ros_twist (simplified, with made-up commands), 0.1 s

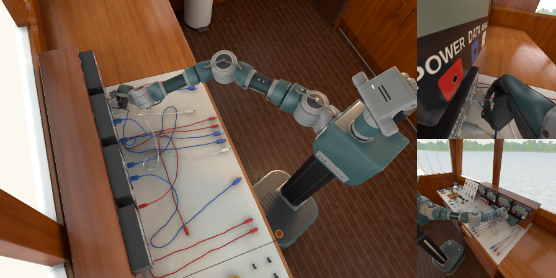R 503 -753 879, 43 -21 -88, -43 -90 1, 0, tips 16 38 105, 19 53 107, 6 44 68, -10 40 60, -21 40 55. Base. Camera 746 -7 1985, -35 -30 -89, -76 64 8

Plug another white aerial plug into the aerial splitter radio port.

twist: {linear: {x: 0.000, y: 0.000, z: 0.000}, angular: {x: 0.00, y: 0.00, z: 0.00}}
gripper: {position: 0.000}
thumb: {thumb_x: 0.000, thumb_y: 0.000, thumb_z: 0.000}
index: {index_x: 0.000, index_y: 0.000, index_z: 0.000}
middle: {middle_x: 0.001, middle_y: 0.001, middle_z: -0.023}
ring: {ring_x: 0.001, ring_y: 0.010, ring_z: -0.020}
little: {little_x: 0.000, little_y: 0.000, little_z: 0.000}
cmd_vel: {linear: {x: 0.000, y: -0.001}, angular: {z: 0.01}}
